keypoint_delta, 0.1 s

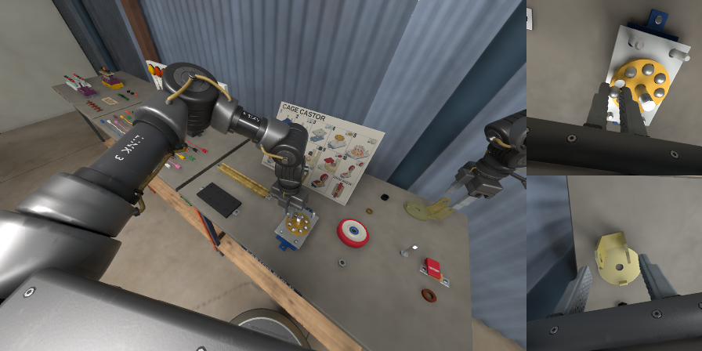R 655 488 364, 0 100 0, -38 0 -93, 60. L 89 533 336, 7 100 -6, 80 -10 -59, 15. Base. Camera 597, 0 72 70, 100 0 0

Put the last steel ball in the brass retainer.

R499500500 L506513496498501502506500498 B500500500
